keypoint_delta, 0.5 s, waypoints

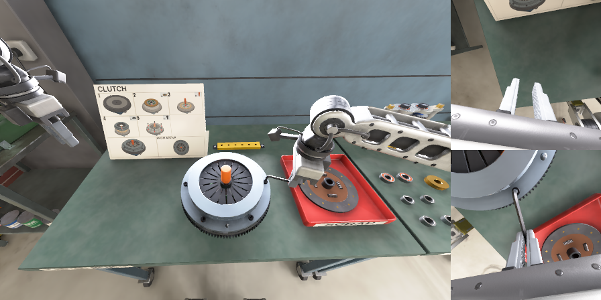R 190 359 235, 0 100 0, 31 0 95, 5. L -418 262 299, 0 100 0, 94 -1 -35, 24. Base. Head 0 45. Camera 495, 0 71 71, 100 0 0

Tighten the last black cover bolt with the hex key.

R467500462488500513508500485 L500500500 B500500500
